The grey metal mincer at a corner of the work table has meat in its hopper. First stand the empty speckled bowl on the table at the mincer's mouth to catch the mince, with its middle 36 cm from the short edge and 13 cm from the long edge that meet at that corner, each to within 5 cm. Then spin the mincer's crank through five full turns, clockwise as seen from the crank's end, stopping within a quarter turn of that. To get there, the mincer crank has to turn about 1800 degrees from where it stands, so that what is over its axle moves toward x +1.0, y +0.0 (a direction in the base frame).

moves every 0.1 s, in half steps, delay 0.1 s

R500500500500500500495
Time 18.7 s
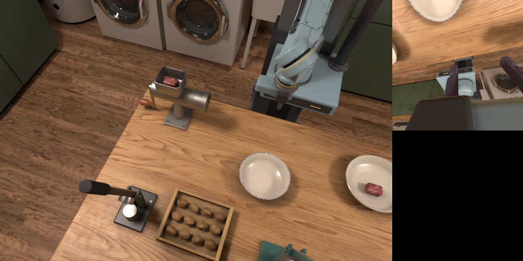C558 R559683383500600500407500536072e591606453

R507506486502500504500
R516514465503500510493
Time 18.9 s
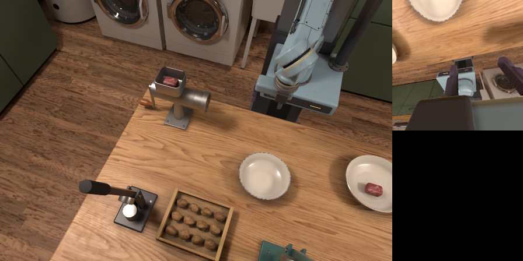C558 R559683383500600500407499537067e591606454

R528522440505500514500
R535526426507500514495
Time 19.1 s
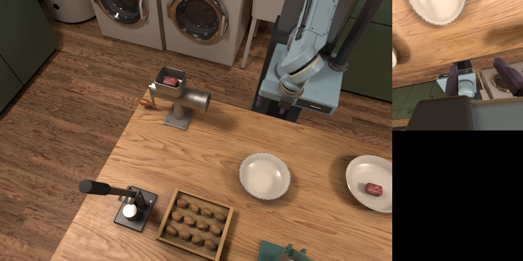C558 R562685378495600502407495536062e591606451

R539532418507500516500
R537536418505500516495
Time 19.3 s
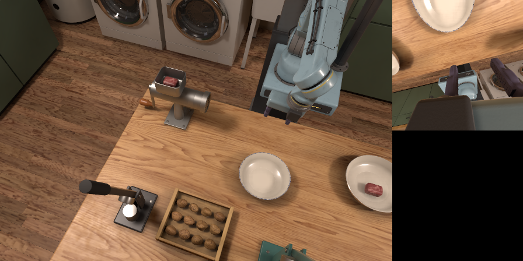C558 R567689367488599506408486536057e590610440

R537538420505500514500
R535540420505500514495
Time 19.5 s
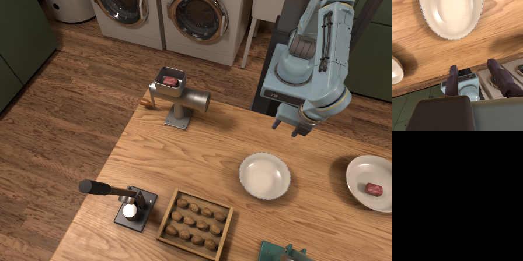C558 R571693358482598507409481536052e591615430

R533544424505500516500
R531548426505500516495
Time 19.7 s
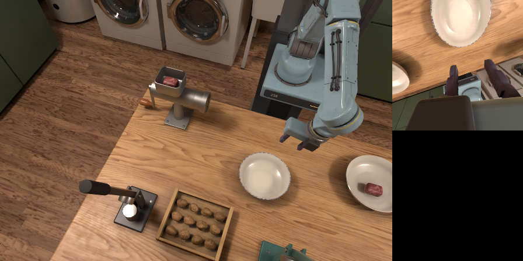C558 R573696352478597509410476535047e591617426

R523560429505500514500
R516570437505500514495
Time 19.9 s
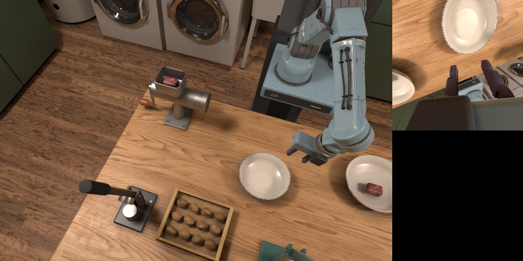C558 R577702344472595511411470535041e594623417

R505568458503500512500
R495558482502500506500
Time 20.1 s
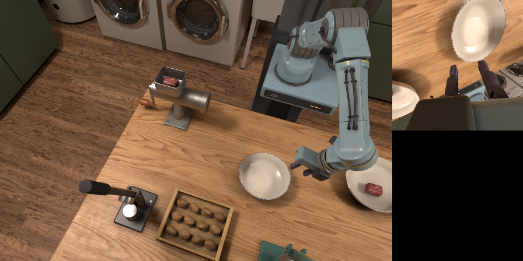C558 R578710337467593513413465534036e596630408

R490540495
R494516500
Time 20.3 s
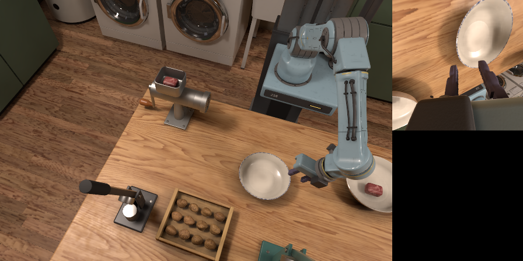C558 R577716336465593514414463534036e597634404

hold
hold
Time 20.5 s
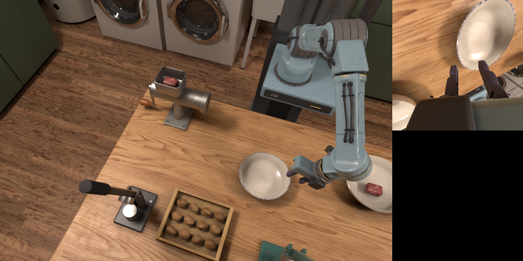C558 R577717336466593513413463534036e596635403

R498504500500500502496
R494522502
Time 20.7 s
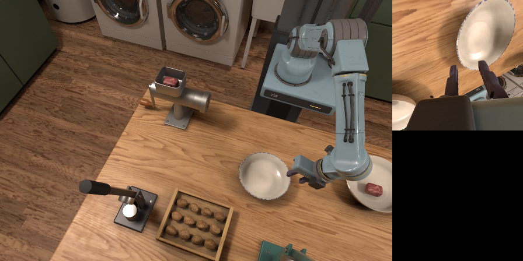C558 R577717336465593513414463534036e596635403

R490544503500500500495
R482556505
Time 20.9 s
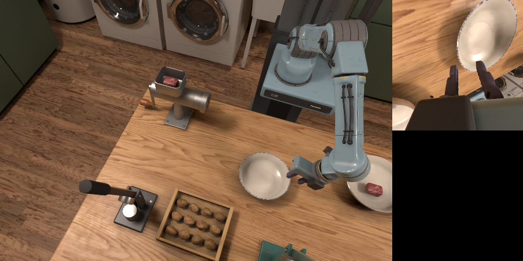C558 R576720336465593513414462534030e596635403

R478558507500500500496
R479552509
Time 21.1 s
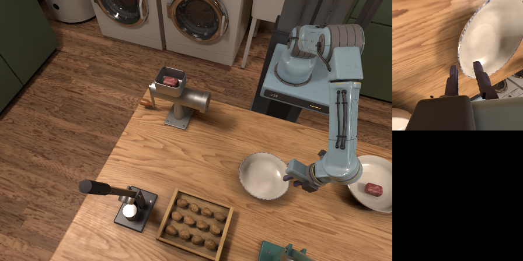C558 R574726337465593513414463534026e595637401

R484540507
R490520503
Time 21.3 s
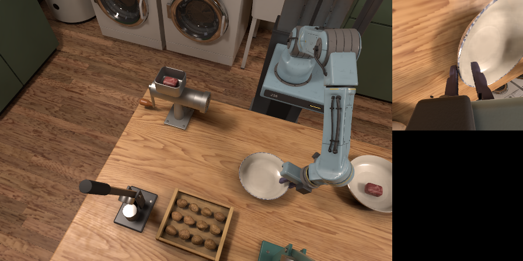C558 R572732338465593514414462534024e593639400

R496506500
hold
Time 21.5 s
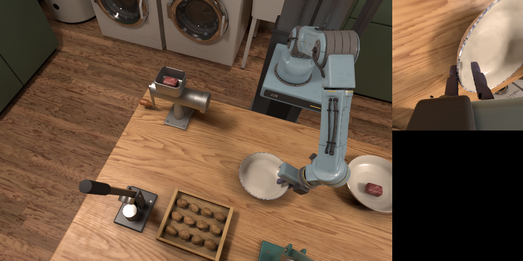C558 R571734338465593513414463534024e593640399

R500500500500500500477
hold
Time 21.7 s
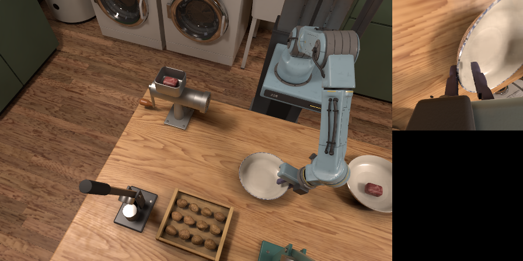C558 R571734338465593513414463534024e593640399

hold
hold
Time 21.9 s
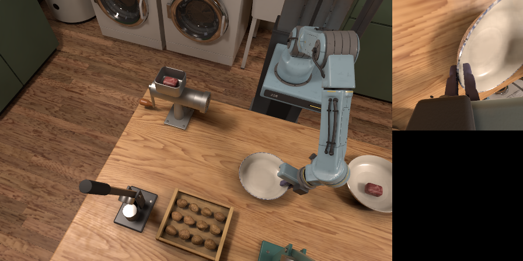C558 R571733338465593514414462534005e593640399

R502500500
R502500500500500500500
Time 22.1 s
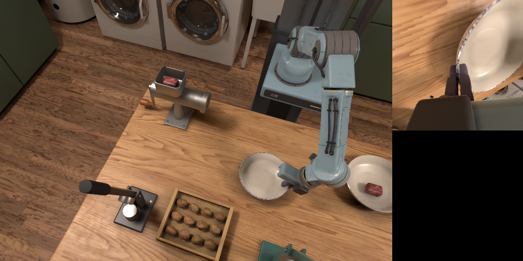C558 R571733338465593514414462534004e593640399

R500496500
R500482500
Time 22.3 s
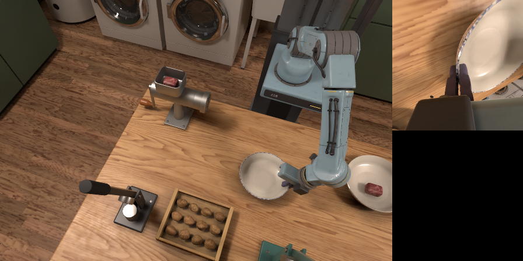C558 R571733338465592514414462534004e593640399

R500464500
R500452500
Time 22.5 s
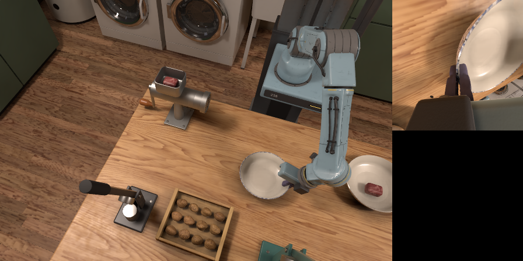C558 R571731338465593513414463534004e593640400

R500452500
R500470500
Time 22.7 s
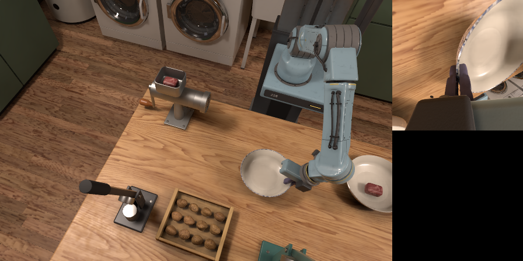C558 R571724338465593513414463534004e593636402

hold
R500500500
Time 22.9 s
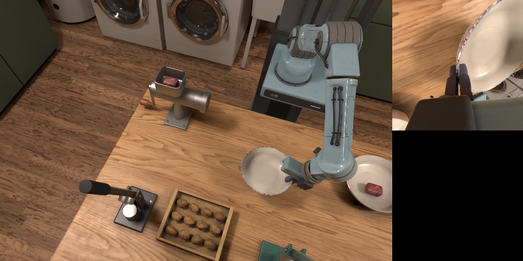C558 R571723338465593513414463534004e593636403

hold
R498498506
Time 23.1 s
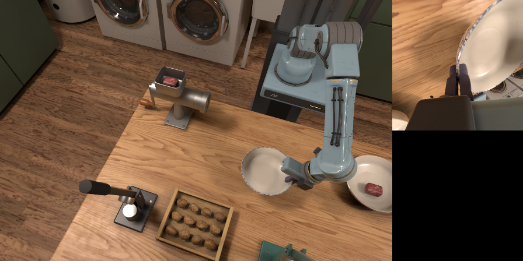C558 R571723338465593513414463534004e593636403

R484500527
R469502552502500502500e478472531
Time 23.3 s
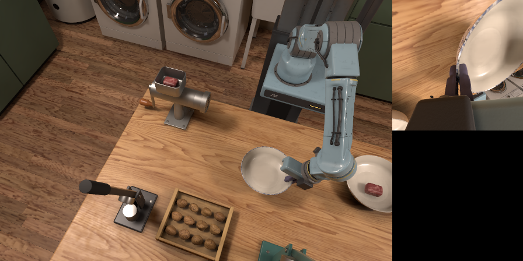C558 R570724339465593513414463534004e593636403

R453504575
R446506589
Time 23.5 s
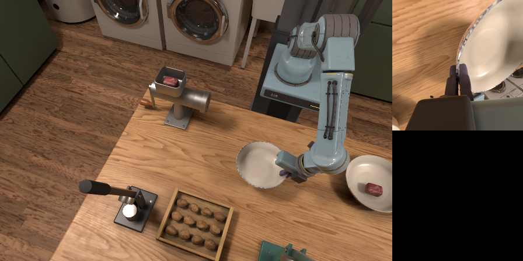C558 R566724346465593514414462533004e591633406

R444504593
R444504591
